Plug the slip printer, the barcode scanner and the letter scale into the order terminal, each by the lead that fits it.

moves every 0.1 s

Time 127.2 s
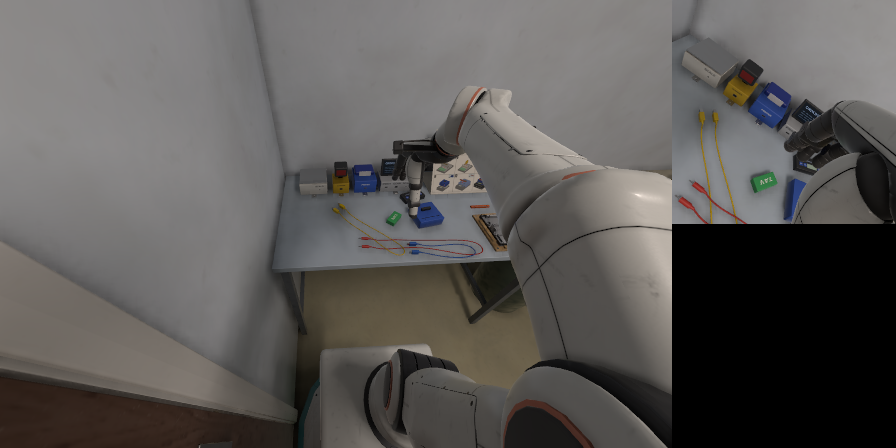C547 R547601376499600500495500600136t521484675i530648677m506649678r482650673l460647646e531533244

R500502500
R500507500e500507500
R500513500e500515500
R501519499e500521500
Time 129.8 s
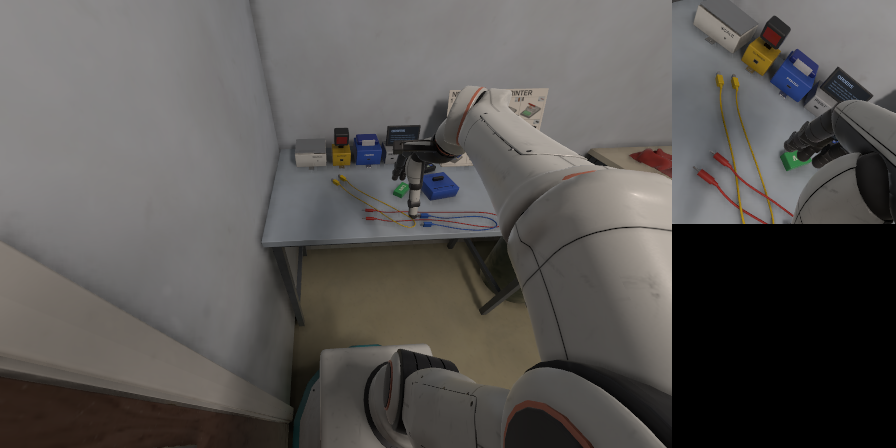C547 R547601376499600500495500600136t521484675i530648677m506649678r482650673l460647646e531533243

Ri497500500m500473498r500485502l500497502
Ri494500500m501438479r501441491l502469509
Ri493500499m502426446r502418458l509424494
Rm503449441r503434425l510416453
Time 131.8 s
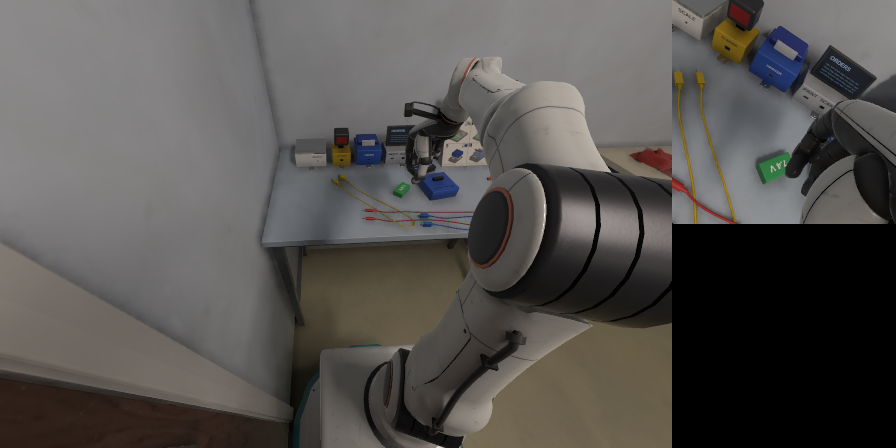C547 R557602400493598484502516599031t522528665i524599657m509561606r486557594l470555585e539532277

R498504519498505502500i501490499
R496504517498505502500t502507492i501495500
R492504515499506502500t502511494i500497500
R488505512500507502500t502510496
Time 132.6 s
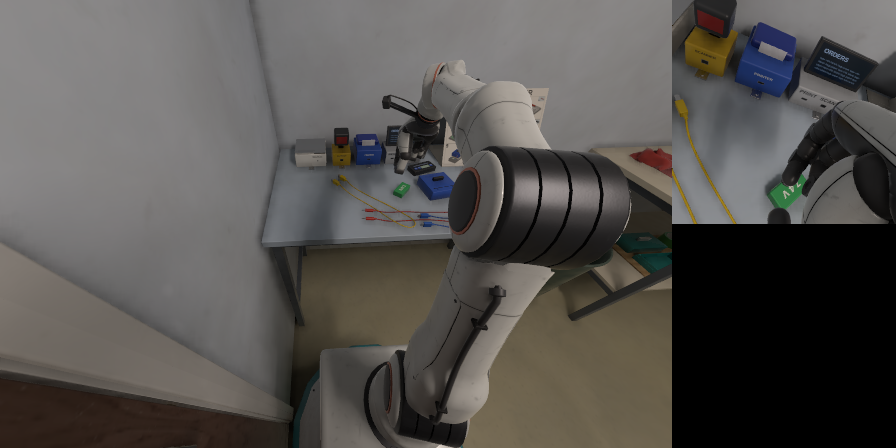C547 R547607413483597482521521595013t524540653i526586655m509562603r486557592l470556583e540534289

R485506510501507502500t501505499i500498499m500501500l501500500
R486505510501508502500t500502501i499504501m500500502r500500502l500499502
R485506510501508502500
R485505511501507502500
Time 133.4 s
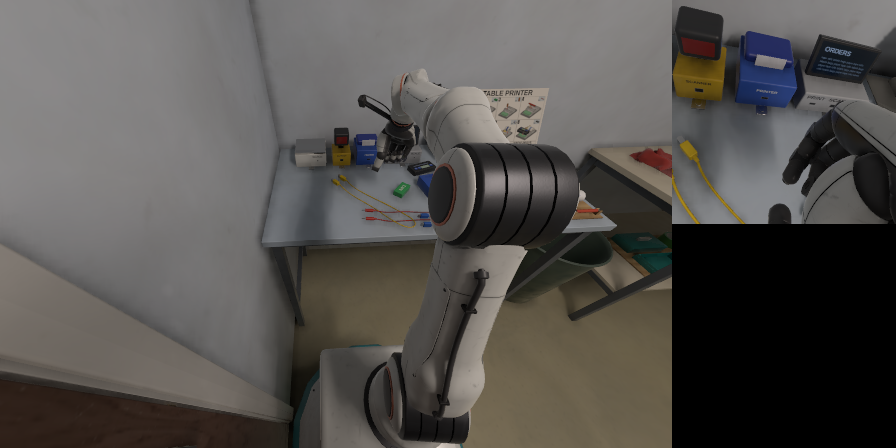C547 R534612423474596489541521589012t524543654i525591656m509562605r486557594l469555585e537536295

R484501510502507502500
R484501510502507503500
R484502510502507503500
R484502510502508503500
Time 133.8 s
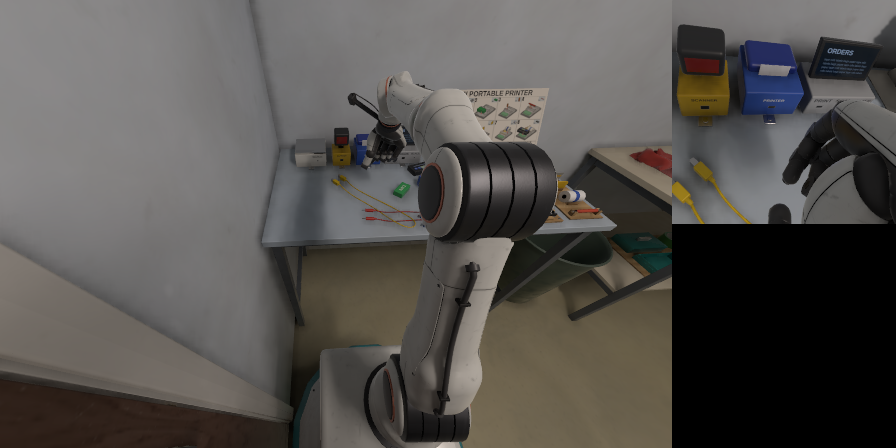C547 R526613428470595494550521584012t524543654i525591656m509562605r486557594l469555585e536537297

R484502509502508502500
R483503509502507502500
R483505509502507503500
R483505510503507503500
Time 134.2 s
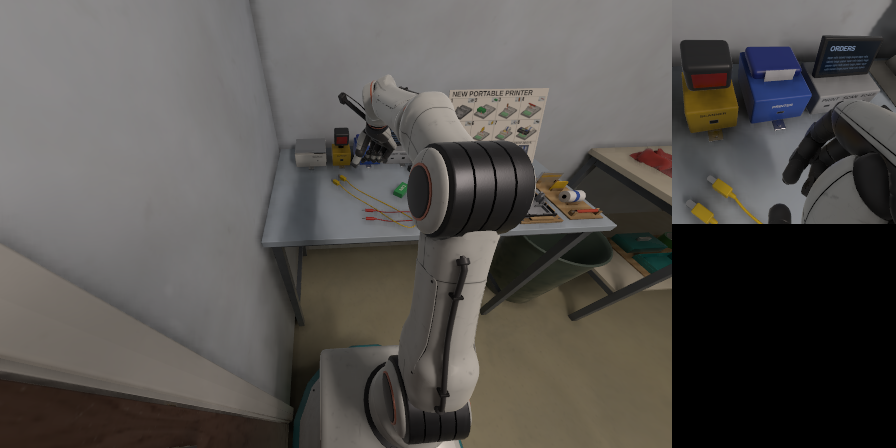C547 R520614432466594499557521579012t524543654i525591656m509562605r486557594l469555585e533539300

R484507509503507503500
R484510508502506503500
R484512508502506503500
R484512508503507503500
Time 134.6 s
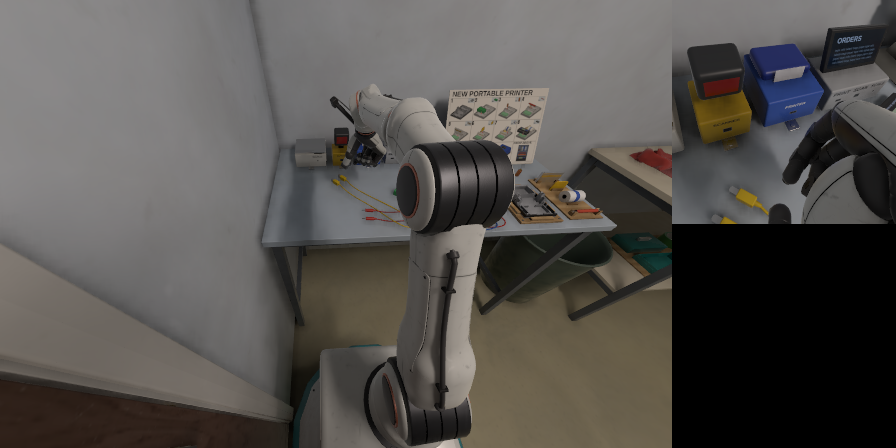C547 R511619437462592507565521573012t524543654i525591656m509562605r486557594l469555585e531540303

R489509505502505502500
hold
hold
hold
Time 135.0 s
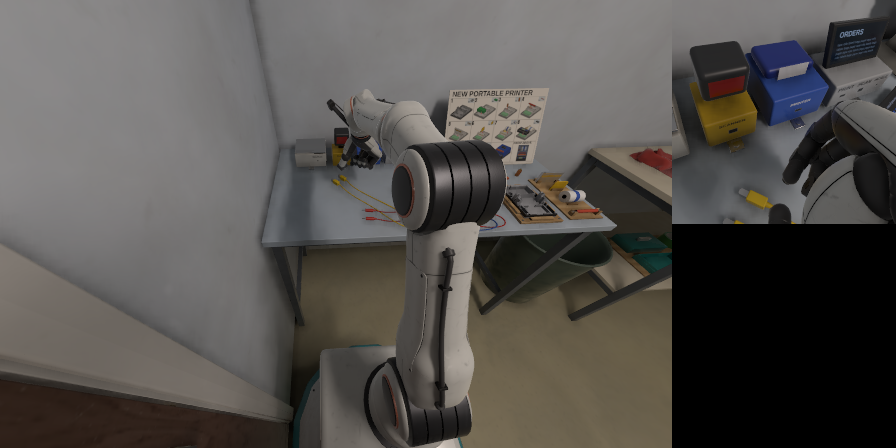C547 R509621438461592509567521571012t524543654i525591656m509562605r486557594l469555585e530541304

R500499499
hold
hold
R501498499
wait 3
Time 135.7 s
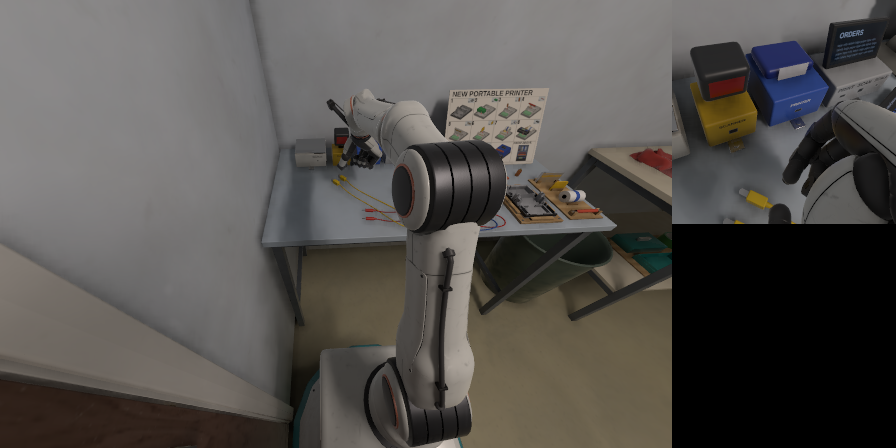C547 R509621438461592509567521571012t524543654i525591656m509562605r486557594l469555585e530541304

R492513506500502500500
R485527512
R484531512500502500500
R491522507501502500500
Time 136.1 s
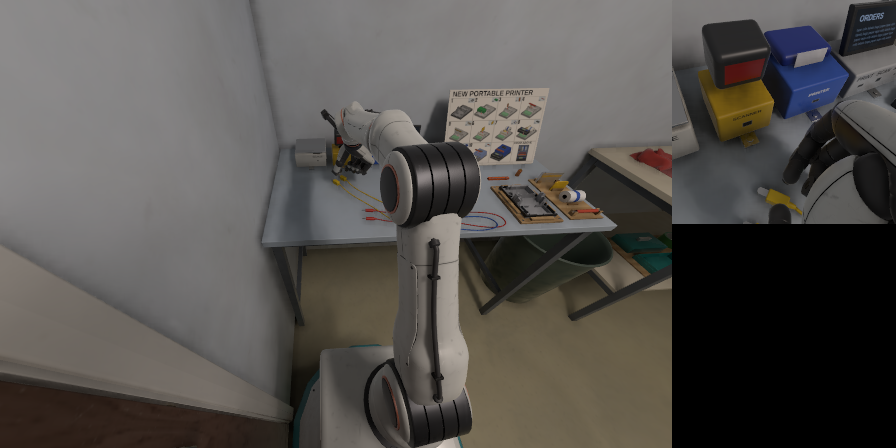C547 R505630442462592509569522569012t524543654i525591656m509562605r486557594l469555585e528544310

R496514502
R499513500
R501510500
R501510499
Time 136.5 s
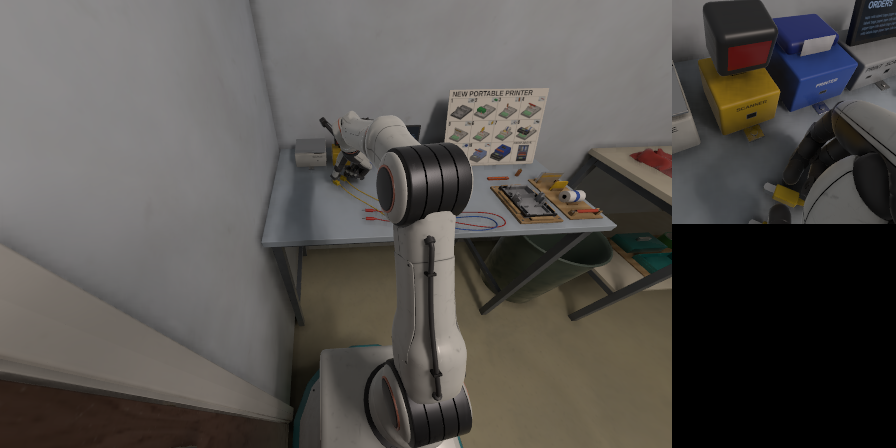C547 R503636443462592510570521569012t524543654i525591656m509562605r486557594l469555585e527546312

hold
hold
R501499499
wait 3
Rt500505500i500496500
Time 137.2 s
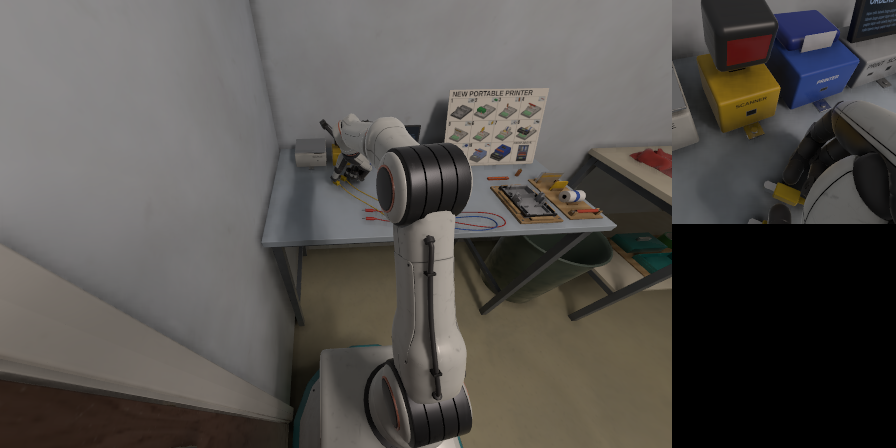C547 R504638443462592511570521569012t524543654i525590656m509562605r486557594l469555585e527546312

hold
R500499499t500504500i500495500
Rt500502500i501495500
Rt500502500i501495500
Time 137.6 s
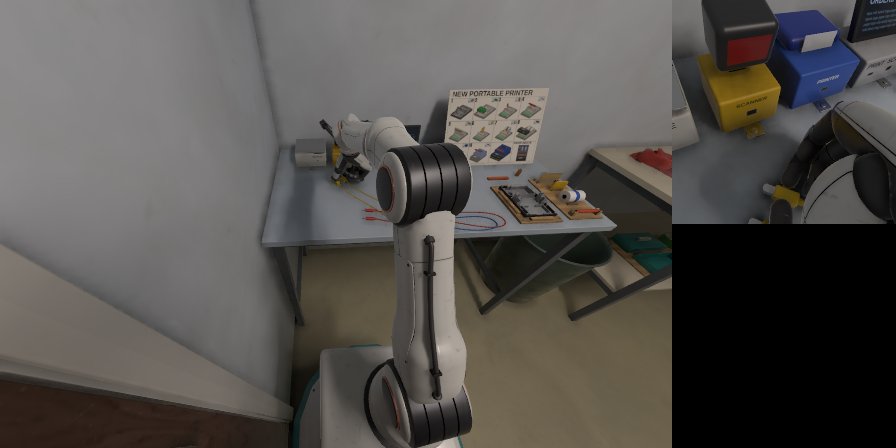C547 R503638443462592511570521569004t524548654i525586657m509561605r486557594l469555585e527546312

Rt500502500i501495500
Rt500503500i500495500
Rt500503500i500495500
Rt500504500i500495500
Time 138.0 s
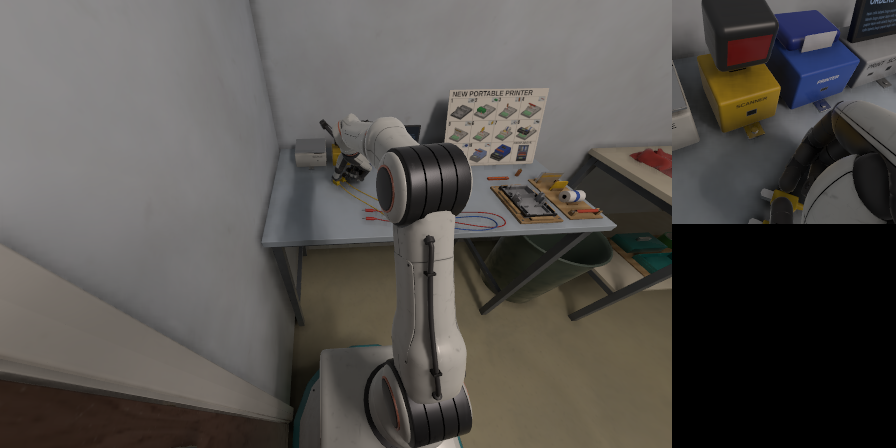C547 R503638443462592511570521569000t524550655i526580657m509561605r486557594l469555585e527546312

Rt501503498i501496497r500500499l501500499
Rt501511494i502488493m500500497r500501496l501501497
Rt503519489i504481488m500500495r500500496l501501496
Rt503522488i505480487r500500496l501501496
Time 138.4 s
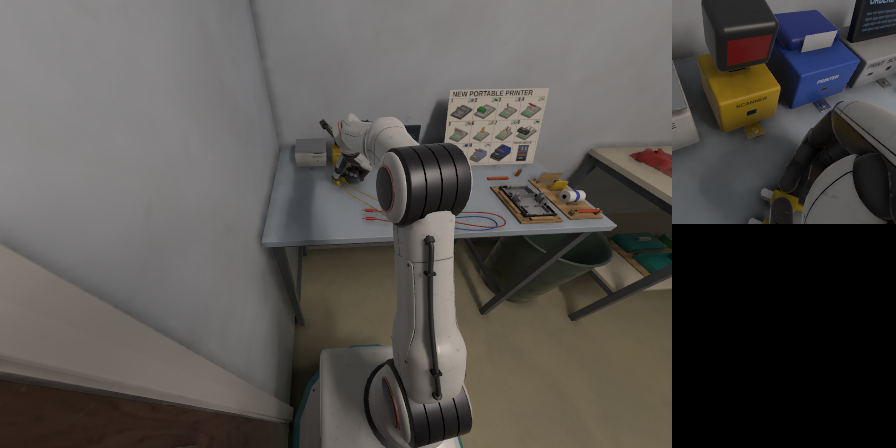C547 R503638443462592510570521569000t525550655i526580657m509562602r486557591l470556582e527546312

Rt503523488i505479487m500500495r500500496l501501496
Rm500500496r500500496
Rm500500496r500501496l500501497
Rm500500496r500501496l500501497
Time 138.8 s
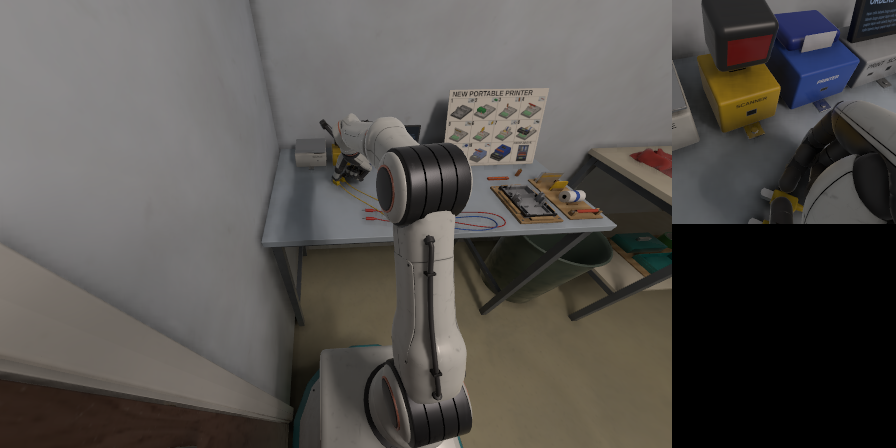C547 R503638443462592510570521569000t525550655i526580657m509562596r486557586l470557577e527546312

Rm500500496r500501496l500501497
Rm500500496r499501496l500501497
Rm500501497l500501497
Rm500501497r499502498
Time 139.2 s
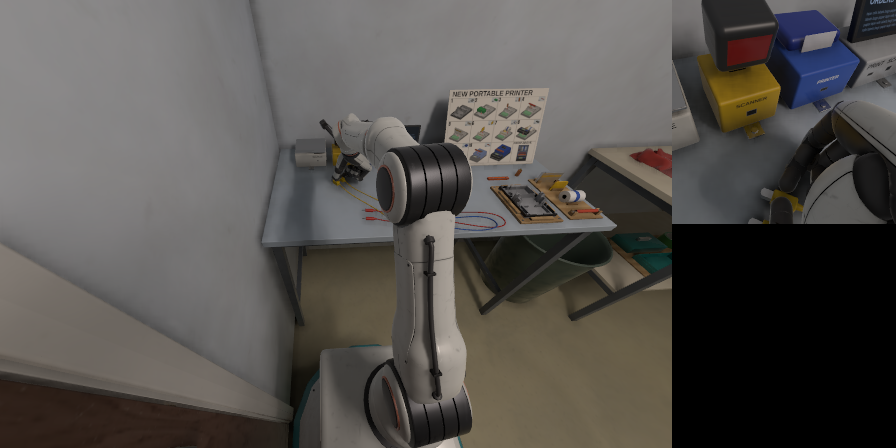C547 R503638443462592510570521569000t525550655i526580657m509562591r486559580l469559573e527546312

hold
R501497499m500502499r500502499
R503488500500501500500
R507473501500503500500
R515471503500507500500
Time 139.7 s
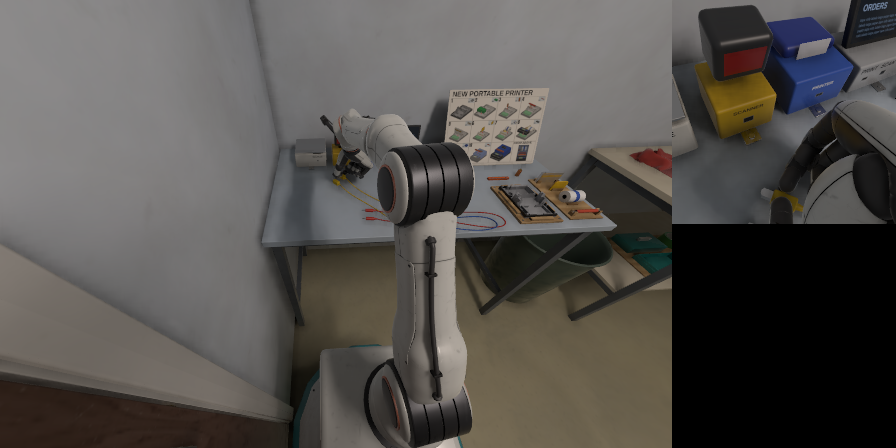C547 R504635443462592511570521568000t525551655i526580657m509564589r486560580l469559572e527545311

R525481505500512500500
R531496506500515500500
R532503507500516500500
R525507505500512500500
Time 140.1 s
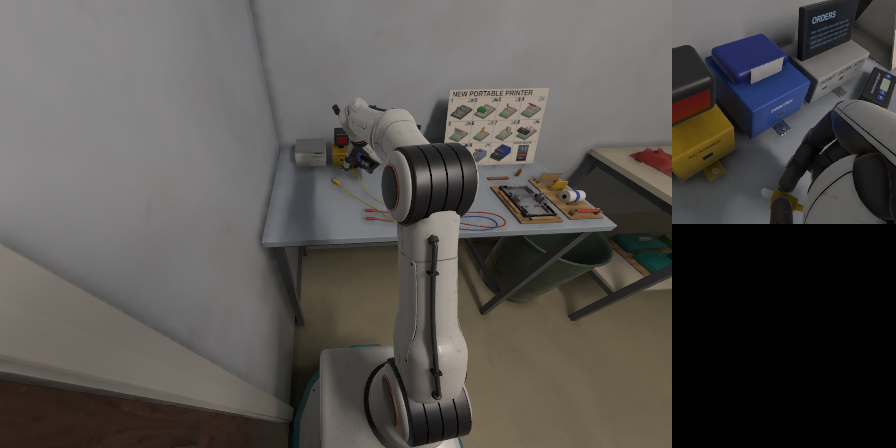C547 R517629447465592519583521551000t525551655i526580657m509564589r486560580l469559572e529546313

R514513502500507500500
R505517500
R502519500
R501515499
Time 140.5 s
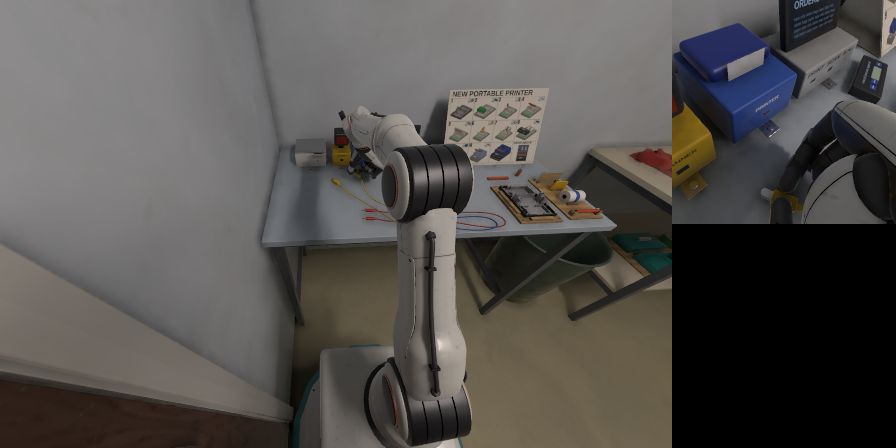C547 R520636448466592521586521546000t525551655i526580657m509564589r486560580l469559572e529548315

hold
hold
hold
hold
Rt501512494i502489494
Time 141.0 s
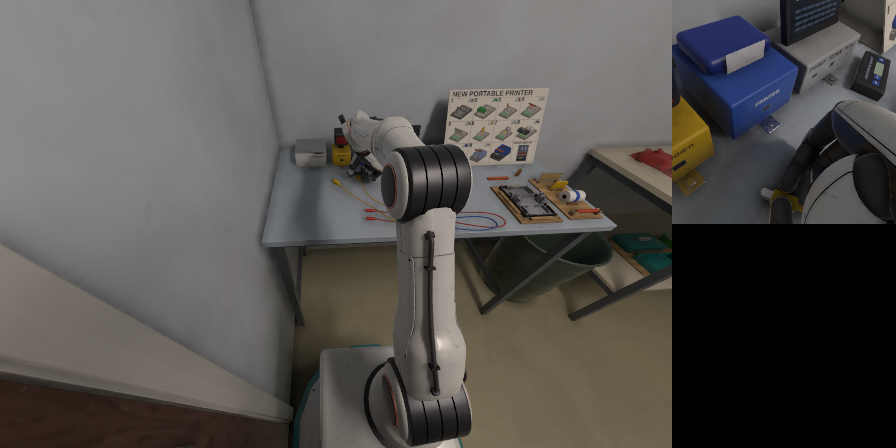C547 R521638448466592521586521546000t525551655i526580657m509564589r486560580l469559572e529548315

Rt500499500i500499500
Ri500501500
Rt500498500i500502500
Rt500497500i500503500
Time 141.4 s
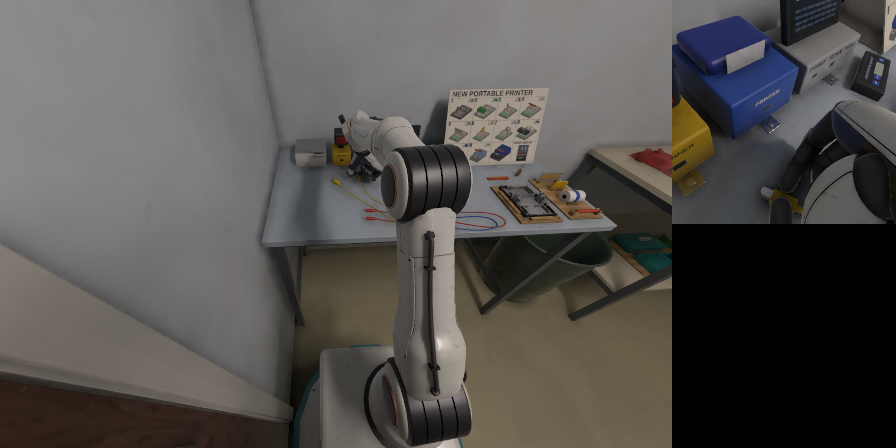C547 R520638448466592521586521546002t525550655i526581657m509564589r486560580l469559572e529548315

Rt500495500i499507500m500499505r500499502l501498503
Ri499507500m500498510r500499505l500498505
Rm500497511r500496507l501496506
Rm500500508r500498508l501498507
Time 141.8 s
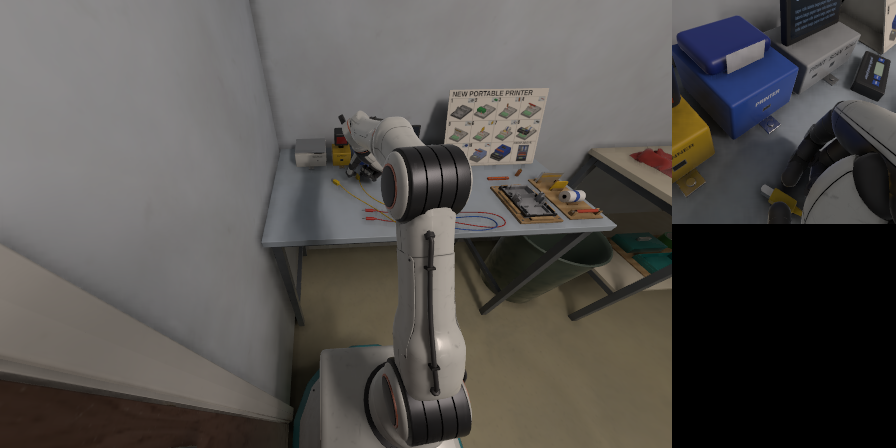C547 R520638448466592521586521546009t525545655i525588657m509562599r486558585l469556577e529548315

Ri500500499m500500503r500499506l500500505
Rt500500499m499500503r500501505l500501504
Rr500500503
R500497499m500500503r500500503l501500502
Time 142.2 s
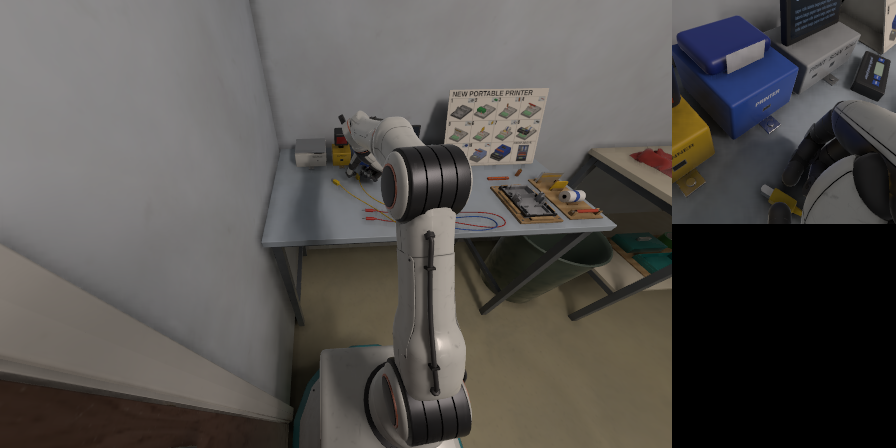C547 R520638448466592521586521546009t525545655i525589656m509562603r486557592l469556583e529548315

R500494499
R498489498502501498500
R494484496505501496500
R492485495506500496500
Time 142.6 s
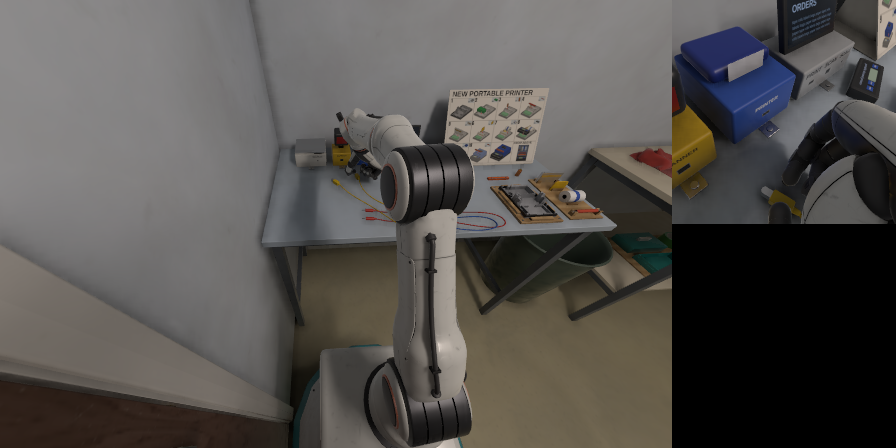C547 R520635447468592523587519546009t525545654i525589656m509562605r486557594l470556584e528546313

hold
hold
hold
hold
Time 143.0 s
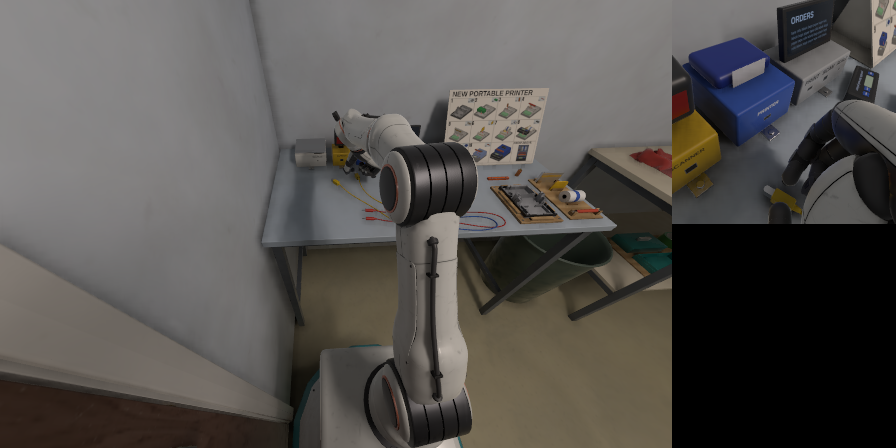C547 R518632447471592527587514547009t525545654i525589656m509562605r486557594l470556584e528545311

hold
hold
R501498499
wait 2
R501499499
hold
R501500499500501500500t500502500i500497500
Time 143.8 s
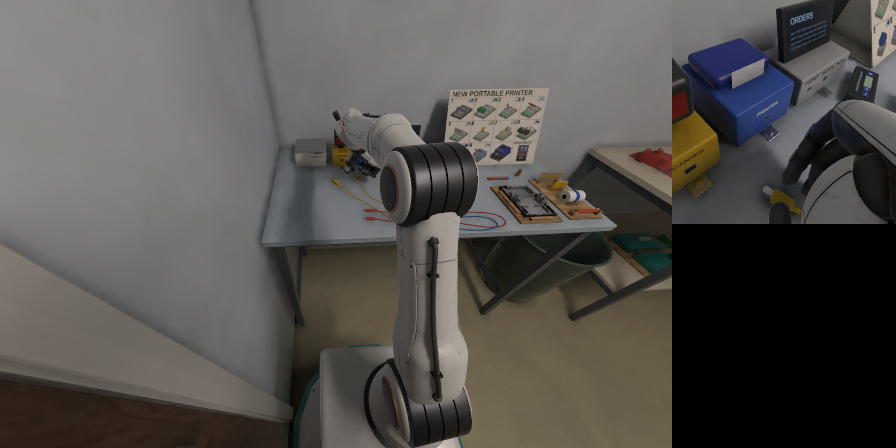C547 R519632447471592527587514547009t525545654i525589656m509562605r486557594l470556584e528545311

R503501498501505500500t500505500i501495500
R504503498502509501500
R505503498502510501500i501495500
R505503498502510501500t500502500i500496500
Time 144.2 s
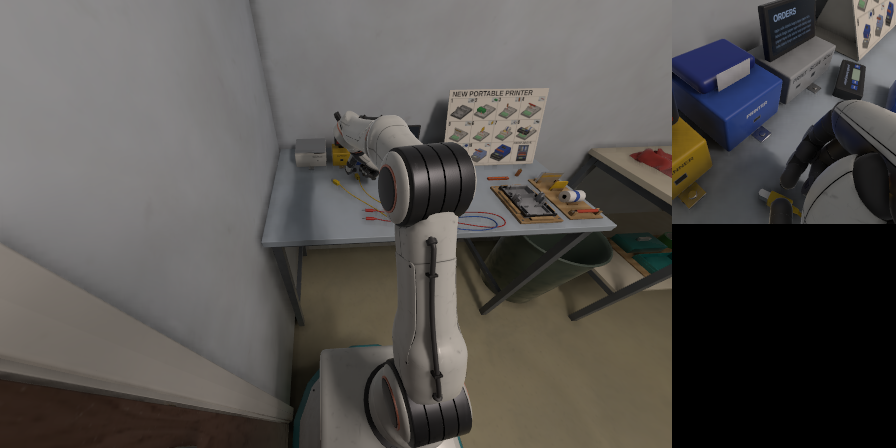C547 R520633447473591532592514537002t525549654i526583657m509562605r486557594l470556584e527545311

R503502499t500502500
R502501499501502500500t500503500
R501501500t500500499i500498499r500500499
R500503499t500504498i501494498m500500497r500500497l500500497
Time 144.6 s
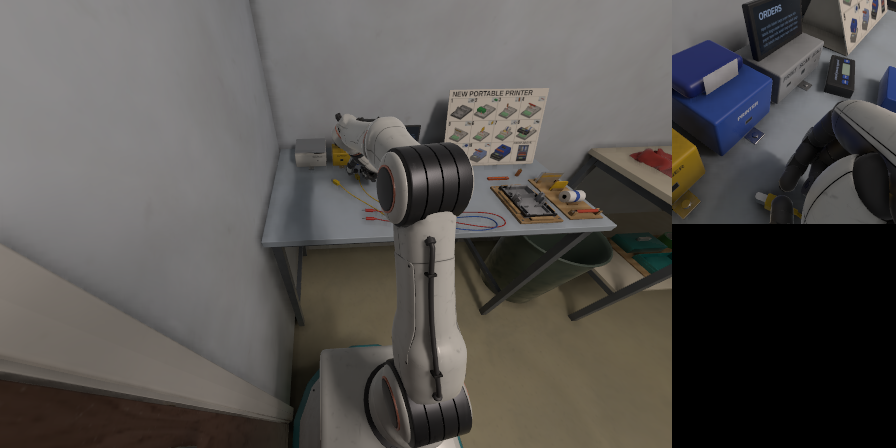C547 R521634447474590535594514532000t525552654i526581656m509562605r486557594l470556584e527545312

R500504499t499500500i500499500m499500500r499500500l500499500
R501504499t500503500i500498499m500500499r500500499l500500499
R501502499t500500501i499503501m500500502r500500502l501500502
Rt500500501
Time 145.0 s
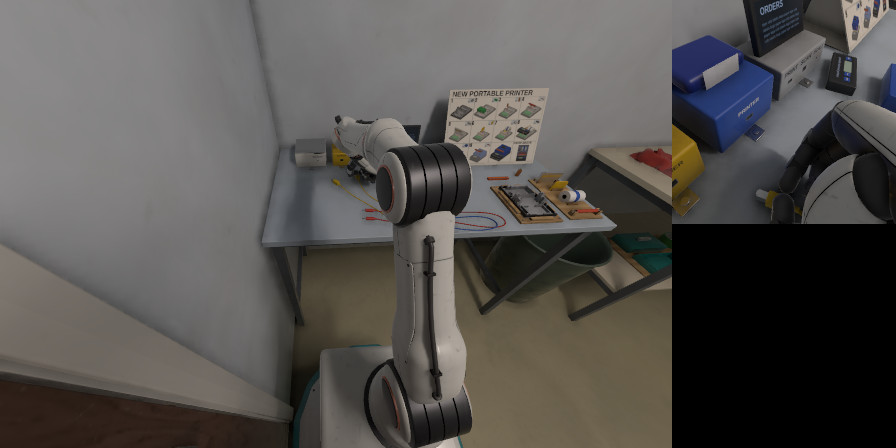C547 R521636447474590535594514533000t524554654i526579656m509561604r486557593l470556583e527546312

Rr500500501
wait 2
R501500499
R501501499
hold
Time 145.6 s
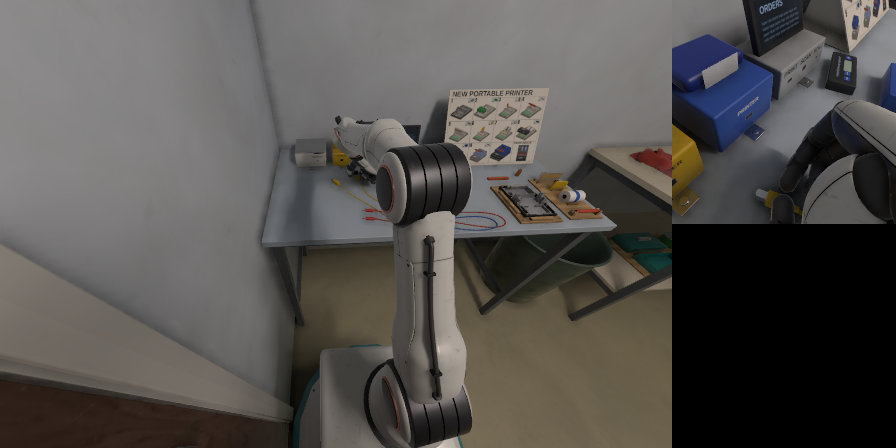C547 R521636447474590535594514532000t524553654i526580656m509561606r486557594l470556585e527546312

hold
hold
R500500500i501500500m499500500
R500501500
R500501499
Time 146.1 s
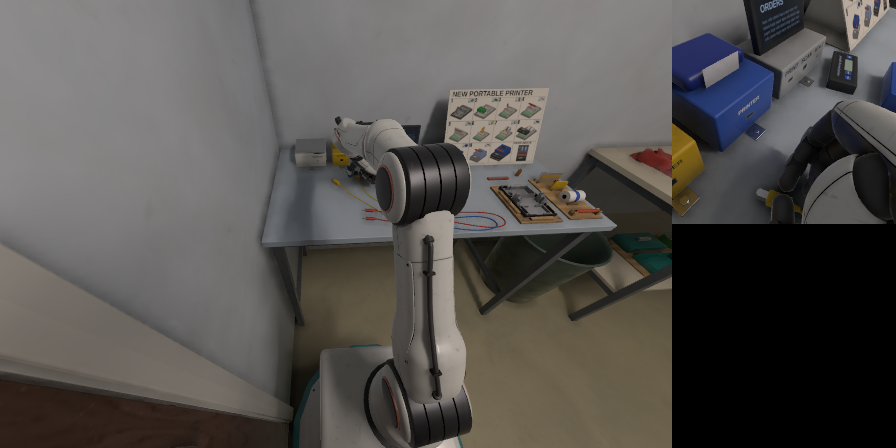C547 R521637447474590535594514532000t525553654i527581657m508561606r486557594l470556585e527546312

Ri499500500
Rm501500500
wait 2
R500500499t499499501
R498500499
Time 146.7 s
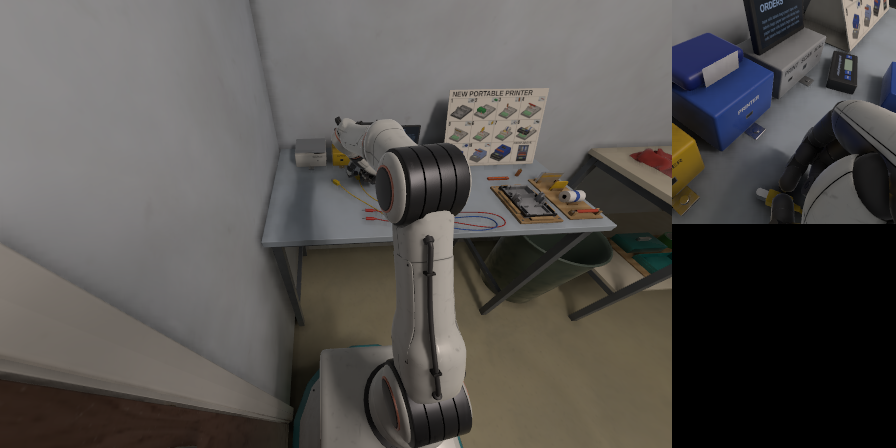C547 R521637447474590535594514532000t525554654i526581657m509561605r486557594l470556585e526546312

R496500498
R495501497
R496501498500500498500t499498501
R496501498500500497500
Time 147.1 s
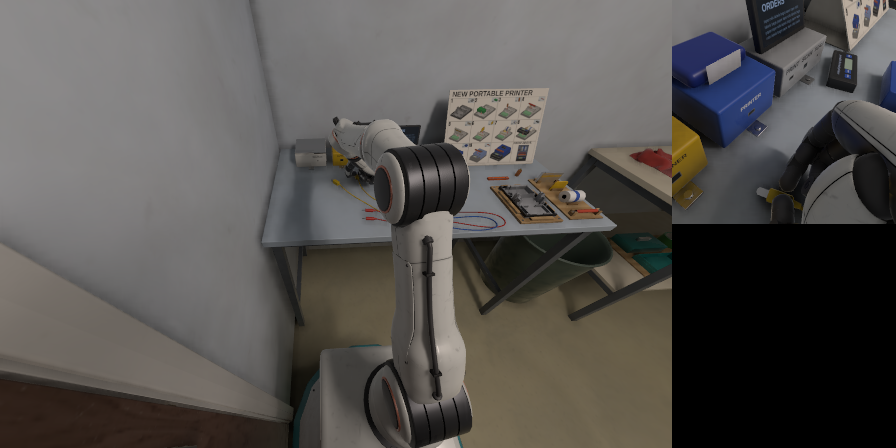C547 R519637446475591535594513532000t524553654i526581657m509561605r486557594l470556585e526546312

R495501498501500496500
R495500497502500495500t500500501i500499500
R494500496503500493500
R493500497503500493500t501501500
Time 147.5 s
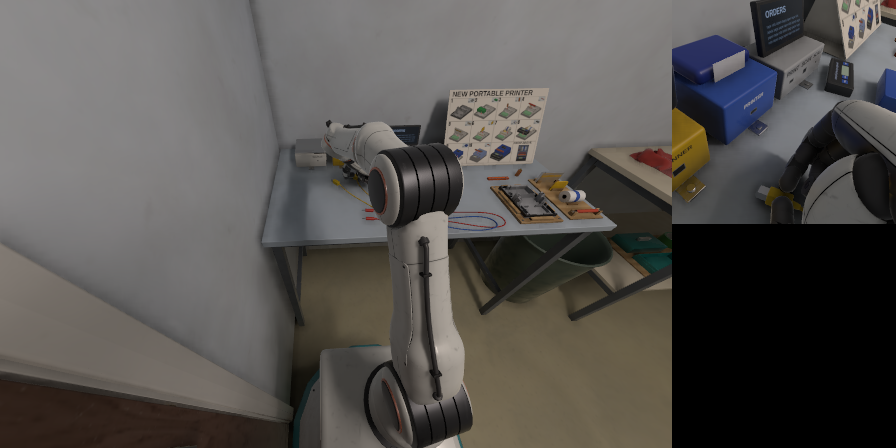C547 R518637445482591537594505533000t524552656i526580656m509561605r486557594l470556585e524546312

R494500498502500495500i500500501
R496500498500500499500t500501499
R499500498498500505500
R501500500496500511500
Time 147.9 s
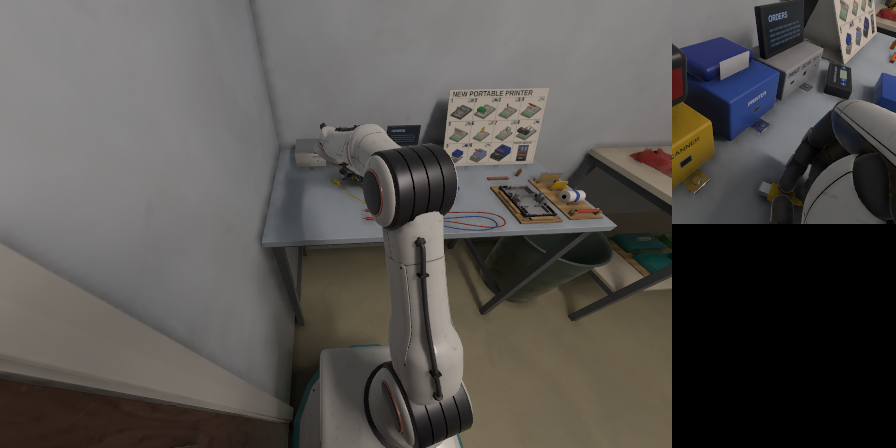C547 R516637445484591537594503533000t524553655i526580657m509561605r486557594l470556585e523546312

R503500500495500515500
R503499500495500516500i499501501
R502499500497500511500i499502501
hold
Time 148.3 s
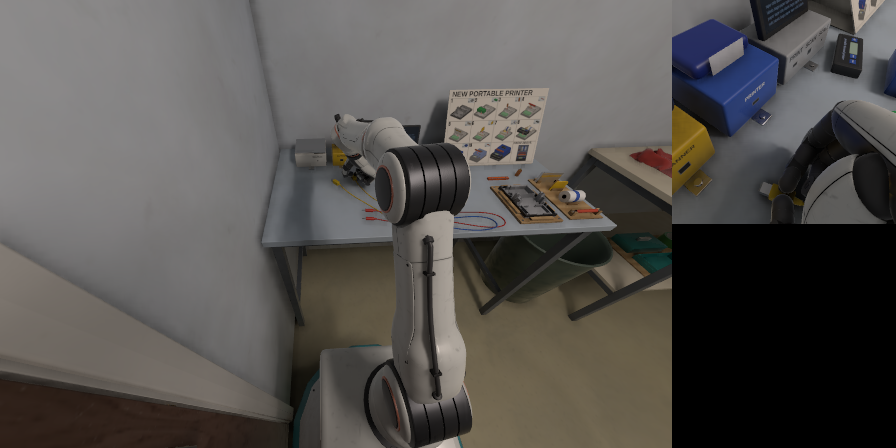C547 R515636445466589532592524531000t524553655i526579656m509561605r486557594l470556585e526546312

hold
Ri499502501
Rt500503500i500499501
R501500500t500505500i500496501
R502501501
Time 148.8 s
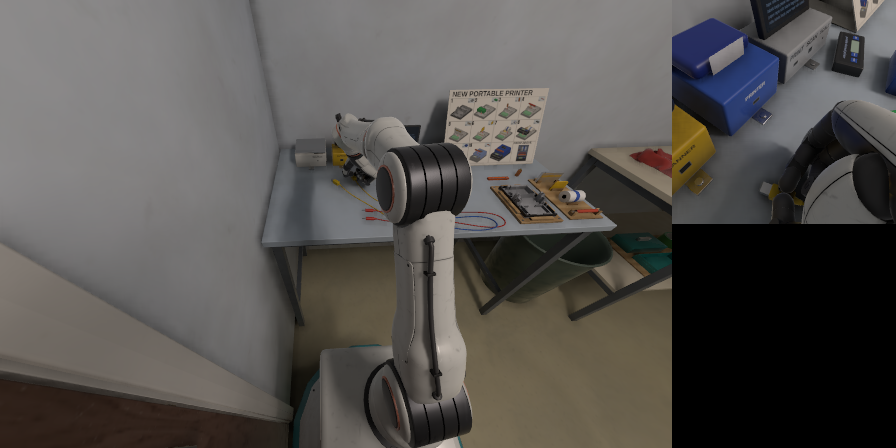C547 R515636445466589532592524531000t524556655i526578657m509561605r486557594l470556585e527546312

R502501501501500497500t500504500i500496500
R502501500502500494500t501505498i501496498m499501499r500500498l500500499
R500501498503500489500t501507496i501493496m500499495r500500496l501500496
R500501496505500485500t501508496m500500495r500500496
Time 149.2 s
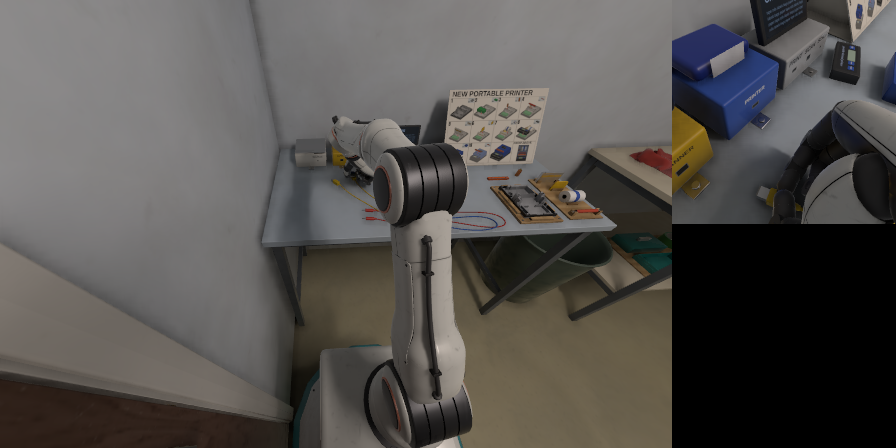C547 R517637445474591534594515532000t525559654i527575656m509562603r486557592l470556583e525546312

R498501497506500484500t502515492i503486492m500500495r500500496l501501496
R497501498506500485500t503521488i504481488m500500495r500500496l500501496
R497501499504500490500t503520488i504481488m500500496r500500496
Rm500500496r500501496l500501497
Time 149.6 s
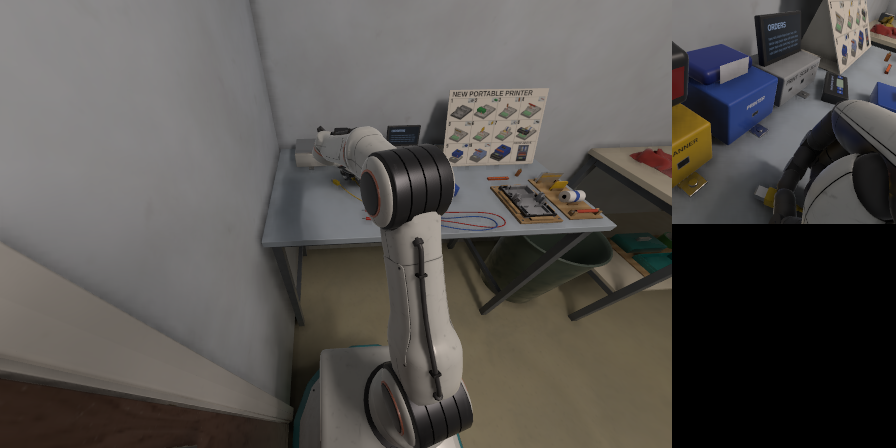C547 R517637445492591540594494533000t524560654i527574655m509561596r486557586l470557578e521546312

Rm500500496r500501496l500501497
Rm500500496r500501496l500501497
R501501500
R502500500500501499500t502512492i502489493m500500501r500500501l501499501
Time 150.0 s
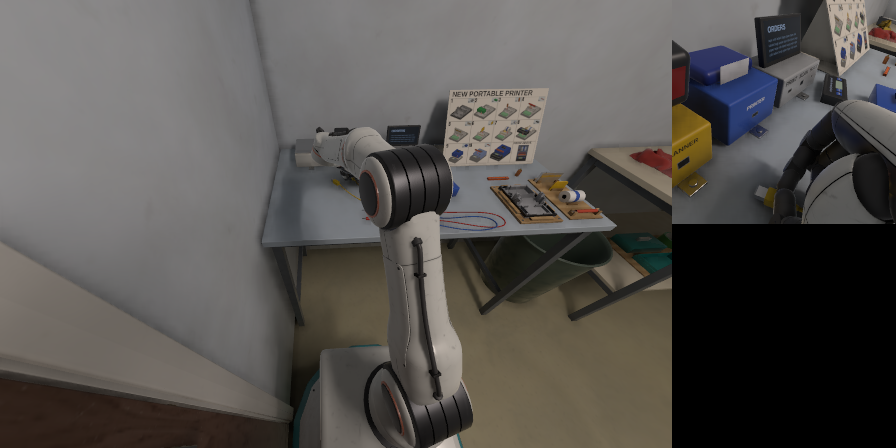C547 R517637445492591540594493533000t525560654i527574655m509562592r486558582l469558574e521546312

R503500501t501498498i500503499m500501506r500499506l501497504
R504500501500501501500t500487501i499513501m500500506l501498508
R506499501499500505500t500487502i499513503m499500511r499500509l500500506
R507499501497500510500t499489502r499501505l500500504
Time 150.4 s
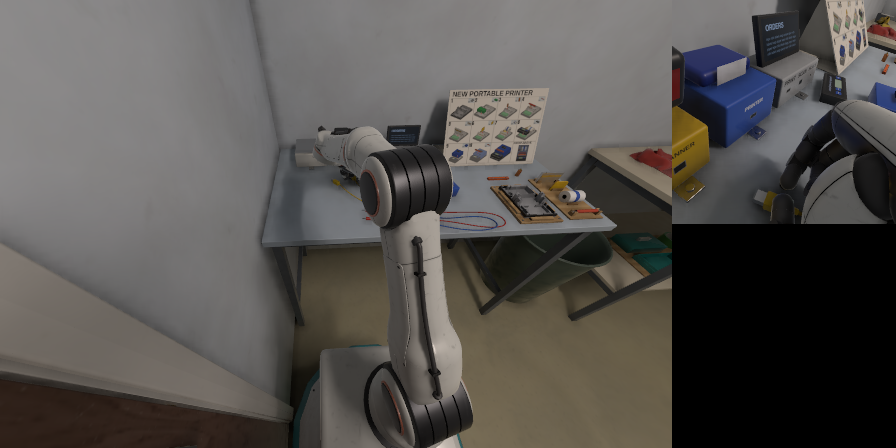C547 R518637446491591540595496532002t525550653i526585656m509561600r486557589l470556582e522547312

R507501501496500512500t499493502i499502501m500499504r500500503l500500503
R504500500497500509500t499496502m500501502r500500502
Rm500501501
Rt499500502
